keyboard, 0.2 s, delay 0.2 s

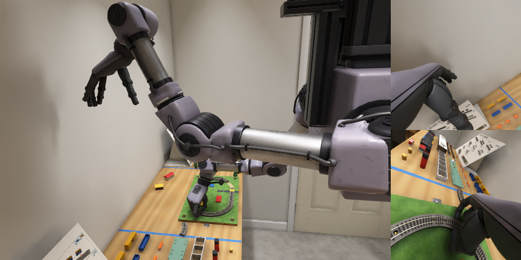R -16 735 992, 1 100 0, -65 0 -76, 14, tips 15 25 108, 22 64 110, 5 44 64, -12 42 58, -28 39 52. L -231 121 686, 0 100 0, 98 0 -20, 96, tips 15 12 123, 26 -105 124, 5 -106 125, -16 -106 122, -40 -102 103. Base. Camera 1606, -2 30 95, 100 5 0

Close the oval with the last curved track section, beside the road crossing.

R> a2 r12 s3 e2 z6 thumb 1 1 0 middle 0 0 1 ring 0 -1 3 little 0 0 2
